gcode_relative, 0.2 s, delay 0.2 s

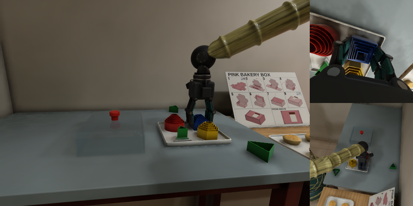R 707 -306 38, 0 -1 -100, -31 -95 1, 63. Camera 234 107 233, 88 -42 -21, -42 -91 1

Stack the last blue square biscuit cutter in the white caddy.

G91 G1 X0.0 Y0.0 Z0.0 A0.0 B0.0 C0.0 S78.1
